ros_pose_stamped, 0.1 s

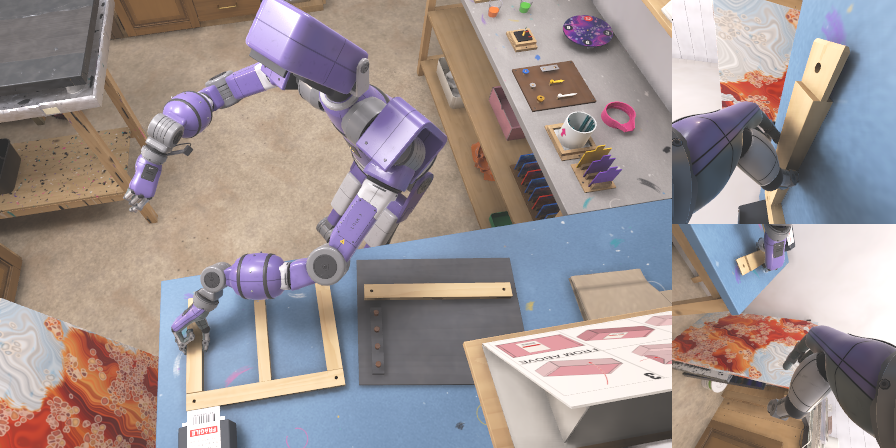R 599 -272 179, 58 -41 -71, 58 82 0, 32, tips 14 14 124, 15 79 125, 6 43 74, -10 40 66. L 696 125 13, 35 61 -71, -87 50 0, 22, tips 15 -21 124, 16 -71 125, 6 -45 63, -10 -43 56. Base. Camera 569 646 1230, -28 -41 -87, -78 63 -4
right_pose: {position: {x: 0.5988, y: -0.2721, z: 0.1788}, orientation: {x: 0.278, y: 0.881, z: -0.117, w: 0.365}}
right_gripper: {position: 0.0319}
right_thumb: {thumb_x: 0.0145, thumb_y: 0.0142, thumb_z: 0.1240}
right_index: {index_x: 0.0146, index_y: 0.0787, index_z: 0.1252}
right_middle: {middle_x: 0.0063, middle_y: 0.0434, middle_z: 0.0738}
right_ring: {ring_x: -0.0095, ring_y: 0.0400, ring_z: 0.0658}
left_pose: {position: {x: 0.6965, y: 0.1255, z: 0.0131}, orientation: {x: -0.461, y: 0.801, z: 0.191, w: 0.330}}
left_gripper: {position: 0.0217}
left_thumb: {thumb_x: 0.0152, thumb_y: -0.0214, thumb_z: 0.1244}
left_index: {index_x: 0.0155, index_y: -0.0707, index_z: 0.1253}
left_middle: {middle_x: 0.0064, middle_y: -0.0454, middle_z: 0.0629}
left_ring: {ring_x: -0.0101, ring_y: -0.0429, ring_z: 0.0557}
base: {forward: 0.0000, left: 0.0000, turn_left: 0.000}

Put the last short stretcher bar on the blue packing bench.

right_pose: {position: {x: 0.5992, y: -0.2720, z: 0.1788}, orientation: {x: 0.278, y: 0.881, z: -0.117, w: 0.365}}
right_gripper: {position: 0.0322}
right_thumb: {thumb_x: 0.0146, thumb_y: 0.0139, thumb_z: 0.1240}
right_index: {index_x: 0.0147, index_y: 0.0789, index_z: 0.1252}
right_middle: {middle_x: 0.0063, middle_y: 0.0442, middle_z: 0.0731}
right_ring: {ring_x: -0.0095, ring_y: 0.0401, ring_z: 0.0654}
left_pose: {position: {x: 0.6969, y: 0.1261, z: 0.0121}, orientation: {x: -0.461, y: 0.801, z: 0.191, w: 0.330}}
left_gripper: {position: 0.0206}
left_thumb: {thumb_x: 0.0146, thumb_y: -0.0208, thumb_z: 0.1243}
left_index: {index_x: 0.0155, index_y: -0.0708, index_z: 0.1253}
left_middle: {middle_x: 0.0064, middle_y: -0.0455, middle_z: 0.0630}
left_ring: {ring_x: -0.0100, ring_y: -0.0429, ring_z: 0.0556}
